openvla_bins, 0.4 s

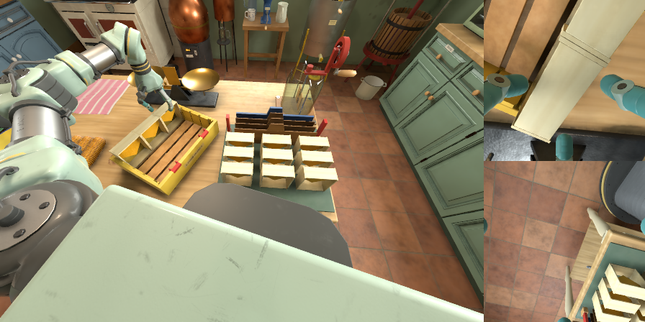R 520 98 248, 0 51 86, -95 -27 16, 142, tips 0 -82 147, 71 41 147, -71 41 147. L -345 -241 693, 1 51 86, -85 46 -26, 74, tips 0 45 146, 39 -23 147, -39 -22 147. Base. Head 18 59. Camera 1401, 0 -51 -86

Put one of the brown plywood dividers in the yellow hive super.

128 128 128 128 128 128 255 128 128 128 128 128 128 128 128 128 190 132 106 128 148 161 133 128 128 128 128 128 128 128 128 128 128 128 128 128 128
